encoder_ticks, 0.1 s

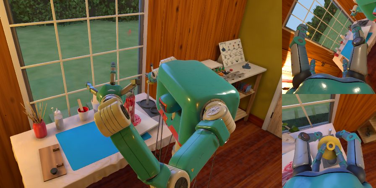R joints -19 -2 80 129 6 -73 147, -24 -714 301, -3 -79 -61, -75 42 -51, 46, tips 0 -32 123, 31 0 123, 0 28 125, -17 0 125. L joints 61 43 5 88 -53 89 -128, 430 201 756, -13 -99 -11, -98 14 -14, 126, tips 0 73 123, 73 0 123, 0 -73 123, -73 0 123. Torso joints 614. Base. Camera 517 850 1101, -25 -83 -50, -96 27 3
1830,2029,2959,3519,2115,1218,3719,46,0,-32,123,31,0,123,0,28,125,-17,0,125,2748,2537,2105,3046,1449,3066,595,126,0,73,123,73,0,123,0,-73,123,-73,0,123,614,0,0,2048

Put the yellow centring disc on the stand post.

1829,2073,2955,3473,2112,1213,3721,43,0,-32,123,32,0,123,0,25,124,-16,1,124,2748,2537,2106,3046,1449,3066,595,126,0,73,123,73,0,123,0,-73,123,-73,0,123,614,0,0,2048
